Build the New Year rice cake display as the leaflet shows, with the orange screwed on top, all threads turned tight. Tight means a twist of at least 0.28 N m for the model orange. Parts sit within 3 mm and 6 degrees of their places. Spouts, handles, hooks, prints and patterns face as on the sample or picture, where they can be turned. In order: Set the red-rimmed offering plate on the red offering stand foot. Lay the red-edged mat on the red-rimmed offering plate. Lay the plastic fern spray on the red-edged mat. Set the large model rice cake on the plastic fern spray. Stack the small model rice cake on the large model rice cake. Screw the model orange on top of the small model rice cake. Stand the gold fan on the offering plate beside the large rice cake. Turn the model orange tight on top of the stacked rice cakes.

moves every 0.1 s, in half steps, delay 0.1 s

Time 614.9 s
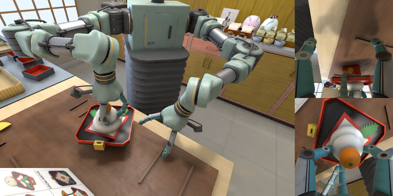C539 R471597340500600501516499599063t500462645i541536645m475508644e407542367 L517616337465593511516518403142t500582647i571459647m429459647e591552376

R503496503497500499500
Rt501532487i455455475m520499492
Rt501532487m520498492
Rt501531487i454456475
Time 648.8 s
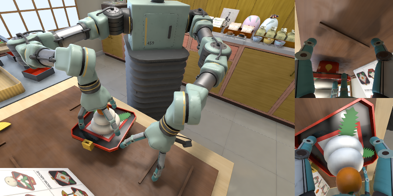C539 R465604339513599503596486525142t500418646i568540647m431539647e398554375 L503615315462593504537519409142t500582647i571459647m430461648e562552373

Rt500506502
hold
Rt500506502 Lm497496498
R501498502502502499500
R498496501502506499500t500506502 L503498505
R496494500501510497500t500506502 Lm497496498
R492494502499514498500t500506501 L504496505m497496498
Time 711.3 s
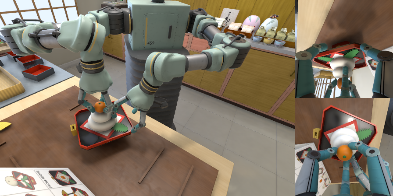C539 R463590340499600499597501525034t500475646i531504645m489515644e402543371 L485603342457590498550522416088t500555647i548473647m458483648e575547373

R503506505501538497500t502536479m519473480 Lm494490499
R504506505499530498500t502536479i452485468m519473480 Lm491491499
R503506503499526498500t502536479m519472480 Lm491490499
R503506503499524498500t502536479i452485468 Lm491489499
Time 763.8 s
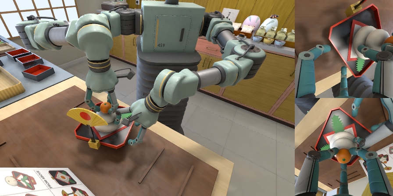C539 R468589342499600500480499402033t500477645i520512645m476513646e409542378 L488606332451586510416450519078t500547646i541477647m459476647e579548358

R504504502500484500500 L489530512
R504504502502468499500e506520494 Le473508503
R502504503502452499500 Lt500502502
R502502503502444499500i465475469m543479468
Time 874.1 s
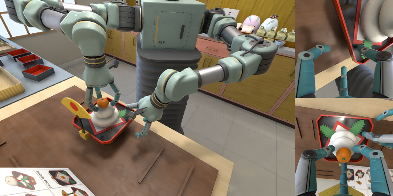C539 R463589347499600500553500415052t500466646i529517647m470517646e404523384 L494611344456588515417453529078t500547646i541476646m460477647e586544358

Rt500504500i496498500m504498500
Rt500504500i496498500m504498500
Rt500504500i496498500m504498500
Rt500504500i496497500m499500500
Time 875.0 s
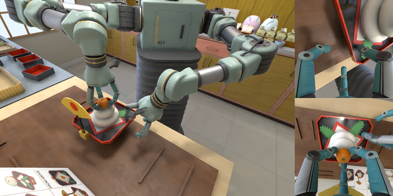C539 R464589348499600500553500415036t500474646i521512646m475514647e405523384 L494611344456588515417453529078t500547646i541476646m460477647e586544358

hold
Rt500525487i469483478m533480478
Rt500526486i468482477m534480477
Rt500528485i466481475m536479475
R502498503500496500500t500528484i465481474m537478473
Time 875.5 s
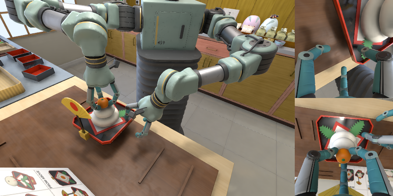C539 R464589348499600500553500415033t500476645i520511645m477514646e405523384 L494611344456588515417453529078t500547646i541476646m460477647e586544358

R502502503500480500500t500530483i463480472m538477471
R502506503500458500500t500532481i462478469m540476468
R499506503500424500500
R499506503500398500500
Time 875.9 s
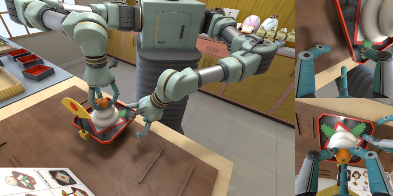C539 R464589348499600499564500423033t500476645i519512645m477513646e404523384 L494611344456588515417453529078t500547646i541476646m460477647e586544358

R499504503501378502500
R498504501501372502500
R498504501501368502500
R498504501501368502500
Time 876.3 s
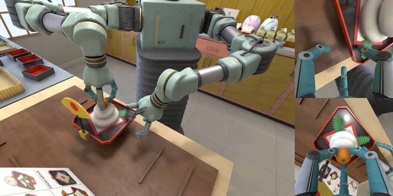C539 R463589348500600499597500477033t500476645i519511645m477514646e404527384 L494611344456588515417453529078t500547646i541476646m460477647e586544358

R498504501501368502500
R499504498501368502500
R499504498501368502500
R499506498501368502500
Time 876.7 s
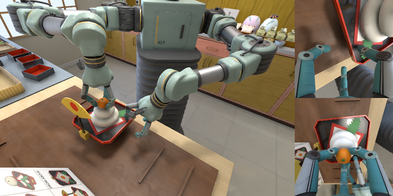C539 R463589348500600500588500548033t500476645i519511645m477514646e403531384 L494611344456588515417453529078t500547646i541476646m460477647e586544358

R501506497500368500500
R501504497500368500500
R502504499501368502500
R503504498499368503500
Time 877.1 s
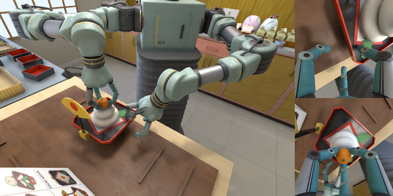C539 R463589347500600500534500594033t500476645i519512645m477514646e403535384 L494611344456588515417453529078t500547646i541476646m460477647e586544358

R503506498499368503500
R503506498498368501500
R504506500500368500500t500531482i462478469m539475469
R504504500501368502500
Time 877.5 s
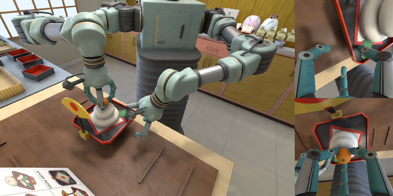C539 R463589347500600500463500593033t500476645i519512645m477514646e404539383 L494611344456588515417453529078t500547646i541476646m460477647e586544358

R504506500501370502500
R507506500499372503500
R506506501498388501500
R506506501498410501500
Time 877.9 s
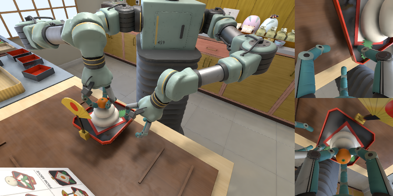C539 R463589347500600500411500546033t500476645i518512645m477514646e405543382 L494611344456588515417453529078t500547646i541476646m460477647e586544358

R504506502500444500500
hold
R504506502
hold
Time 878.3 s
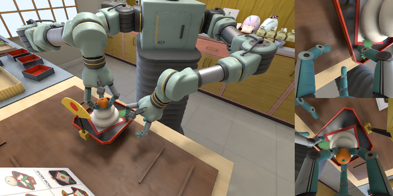C539 R463589347500600500401500516033t500476645i518512645m476513646e405546382 L494611344456588515417453529078t500547646i541476646m460477647e586544358

hold
R504508502 L503498505500504500500
R504510502 L504500509500508500500
R504512502 L503504512
R504514502 L501506513
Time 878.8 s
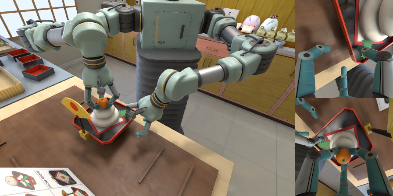C539 R463589347500600500401500515033t500476645i518512645m476514646e405546382 L495611344456588516417453531078t500547646i541476646m460477647e586544358

R504516502 L498508508
Rm540477469e504522500 L497508502
L494506499t500501501
L494506494
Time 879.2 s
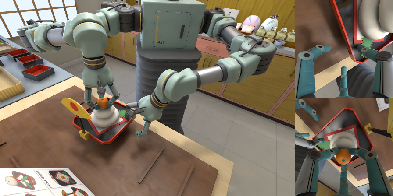C539 R463590347500600500401500515033t500477645i518512645m476514645e405546382 L495612346456588517418453532078t500547646i541476646m460477647e586545358

R502516503 L493506493
L495506489
L497504488499500498500
L499504487499502498500
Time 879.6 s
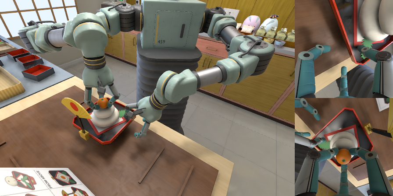C539 R463590347500600499401500515033t500477644i518513645m477514645e405547382 L494612345455588517418452532079t500548647i541476646m460477647e584545358

L499504487
L499502487t500498500
R502516503 L500502486t500497500
L500502486499502498500t500496500
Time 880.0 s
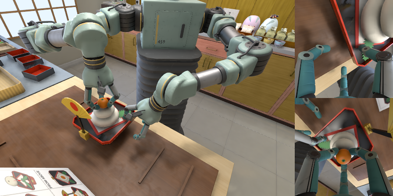C539 R463590347500600499401500515033t500477645i518512645m477514645e405547382 L493613343455588518419452533080t500550647i541476646m460477647e583546358

L500502486t500495500
R502516503 L500500486
L500500486t500495500
L500502486499500498500
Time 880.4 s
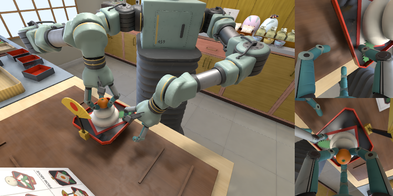C539 R463590346500600499401500515033t500477645i518512645m476514645e405547382 L493613340456588518419452534079t500549647i541476646m460477647e582546358

L500502486499502498500t500495499
L499502487
hold
hold
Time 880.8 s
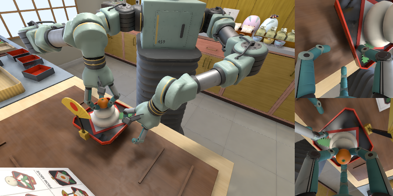C539 R464590346500600499401500515033t500477645i518512645m476514645e405547382 L492613338456588518420452535079t500548647i541476646m460477647e580546358

hold
hold
L504498500
L506494501499500498500
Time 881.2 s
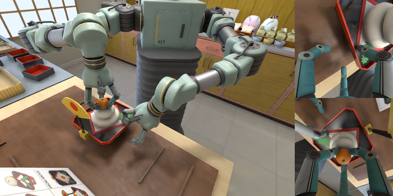C539 R464590346500600499401500515033t500477645i518512645m476514645e405547382 L492613338456588519420452535078t500547646i541476646m460477647e579546358

L509492506
L510490512t500497500
L512492519500498500500
L510494522t500500501
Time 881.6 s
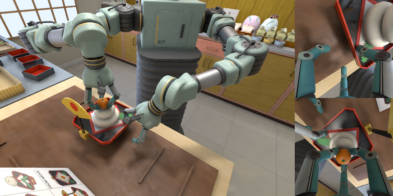C539 R464590346500600499401500515033t500477645i518512645m476514645e405547382 L493612338456588518419453536076t500545646i541476646m460477647e581545358

L510500522500496500500t500502500
L505504518t500503500
L500508512
L497508507t500502500
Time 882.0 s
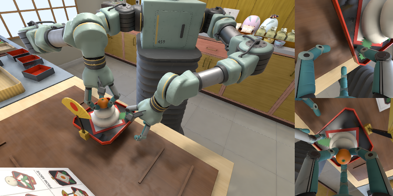C539 R464590346500600499401500515033t500477645i518512645m476514645e405547382 L494612341456588517419453534077t500546646i541476646m460477647e584545358

L496508500
L493508497502502499500
L494508494
L493508493t500500501
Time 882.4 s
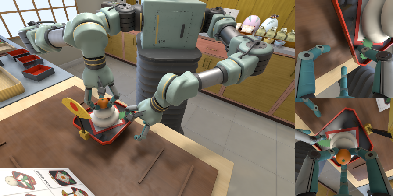C539 R464590346500600499401500515033t500477645i518512645m477514645e405547382 L494612342455588518419452534079t500548646i541476646m460477647e583545358

L494506490499502498500
L495506489
L495504489498502497500t500497500
L497504488
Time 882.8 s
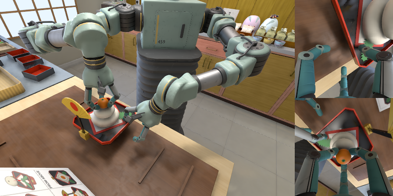C539 R464590346500600499401500515033t500477645i518512645m476514645e405547382 L493613340455587519420451535080t500550647i541476646m460477647e582546358

L497504488t500496500
L499504487t500495500
L499504487499502498500t500494500
L499504487
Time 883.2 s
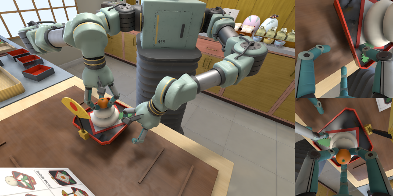C539 R463590346500600499401500515033t500477645i518512645m477514645e405547382 L492613338456588519420452536080t500551647i541476646m460477647e580546358

L497502485499502498500t500494500
L497504488t500494500
L499504491t500494500
L500504496t500494500
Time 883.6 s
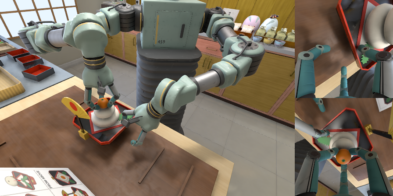C539 R463590346500600499401500515033t500477645i518512645m476514645e405547382 L492613336456588519420452537079t500549647i541476646m460477647e578546358

hold
hold
hold
L503498501t500494499
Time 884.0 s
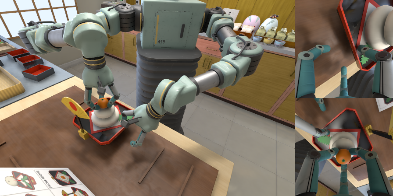C539 R463590346500600499401500515033t500477645i518512645m477514645e405547382 L492613336456588520420452537079t500548647i541476646m460477647e577546358

L502492503499500498500
L506490510
L511490517
L511494521499498498500
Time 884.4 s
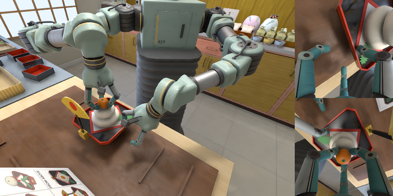C539 R464590346500600499401500515033t500477645i518512645m476514645e405547382 L492612336456588519420452537076t500545646i541476646m460477647e578546358

L510498522t500501500
L505502518500498500500t500504501
L500504512t500505501
L496506505t500505501
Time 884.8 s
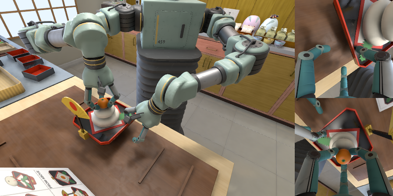C539 R464590346500600499401500515033t500477645i518512645m476514645e405547382 L493612339457588518420453537076t500544646i541476646m460477647e581545358

L494504499
L495502496t500503500
L497502495t500503500
L496500493
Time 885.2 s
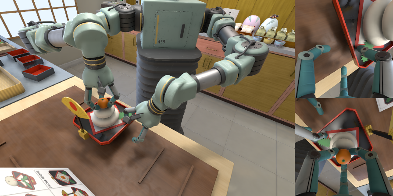C539 R464590346500600499401500515033t500477645i518512645m476514645e405547382 L493612339456588519420453536078t500546647i541476646m460477647e580546358

L497500492t500503500
hold
L498500494499502498500
L500500493
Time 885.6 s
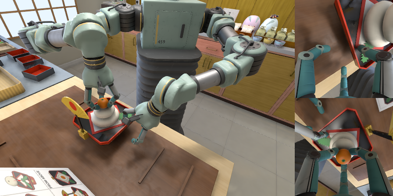C539 R463590346500600499401500515033t500477645i518512645m476514645e405547382 L492612338456588519420452536079t500549646i541476646m460477647e579546358

L500500493
L500500493t500499500
L500500493
L500500493500500500500t500498500
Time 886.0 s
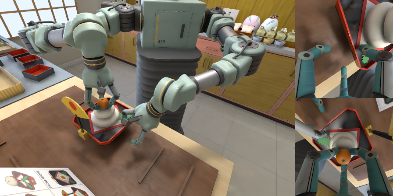C539 R463590346500600499401500515033t500477645i518512645m476514645e405547382 L492613337457588519420453537080t500550647i541476646m460477647e578546358

L500498493t500497500
L498498494500502500500
L497498492t500496500
hold
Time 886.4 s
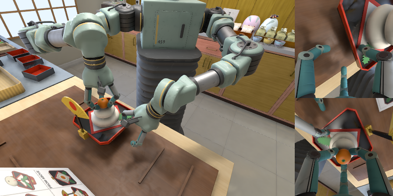C539 R464590346500600499401500515033t500477645i518512645m476514645e405547382 L492613336457588519420453538080t500550647i541476646m460477647e577546358

L501500497t500496500
hold
hold
Lt500496500
hold
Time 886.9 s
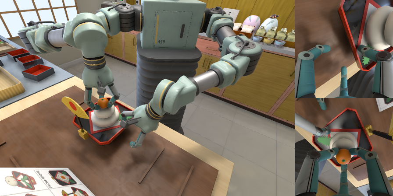C539 R464590346500600499401500515033t500477645i518512645m476514645e405547382 L491612335457588520421453538079t500548647i541476646m460477647e576546359

L503498501
L503494501
L508492505
L515492509
L519494514500498500500
L516498518500498500500
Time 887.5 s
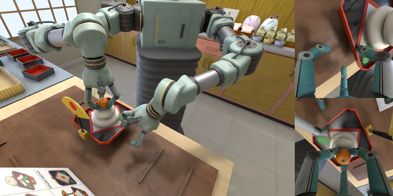C539 R464590346500600499401500515033t500477645i518512645m476514645e405547382 L492612335457588519420453538077t500546647i541476646m460477647e577545358

L511502514t500502500
L506506510
L502506503t500502500
L500506496
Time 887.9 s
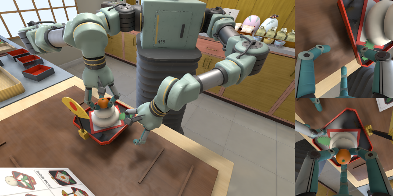C539 R464590346500600499401500515033t500477645i518512645m476514645e405547382 L494612337457588519420453537077t500546647i541476646m460477647e581545358

L499502491t500501500
L497502488
L494500487500502500500
L494500487
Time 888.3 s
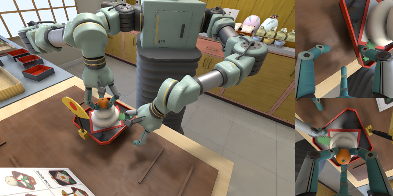C539 R464590346500600499401500515033t500477645i518512645m476514645e405547382 L494613336457588519420453537079t500548647i541476646m460477647e580546358

L492500488
L492500488
L492500488499502498500t500499500
L491498487
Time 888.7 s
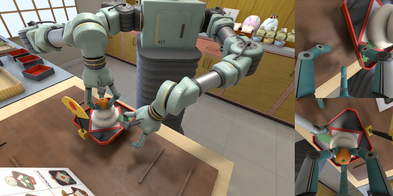C539 R464590346500600499401500515033t500477645i518512645m476514645e405547382 L493613334457588520421452538079t500548647i541476646m460477647e577546358

hold
L496498493500500500500t500499500
L499500498
Lt500498500
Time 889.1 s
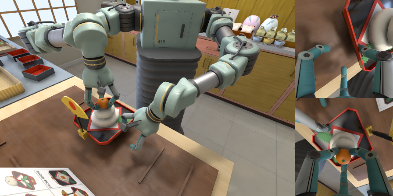C539 R463590346500600499401500515033t500477645i518512645m476514645e405547382 L492613332457588520421453539079t500548646i541476646m460477647e574546359

hold
hold
hold
L501500497
L498500494
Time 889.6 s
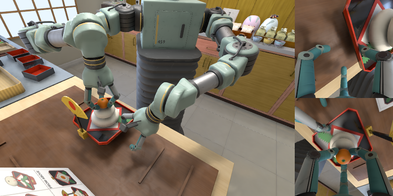C539 R463590346500600499401500515033t500477645i518512645m476514645e405547382 L491613332457588520421453539078t500548646i541476646m460477647e574547359

L495500492500502500500
L494498490
L494498490
hold
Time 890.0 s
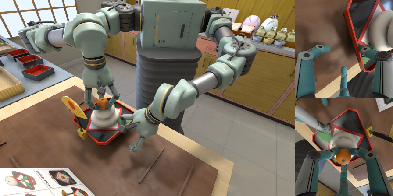C539 R463590346500600499401500515033t500477645i518512645m476514645e405547382 L491613331457588521422452540078t500548646i541476646m460477647e572547359

hold
L501498502
L505496508t500498501
L508496516499498498500
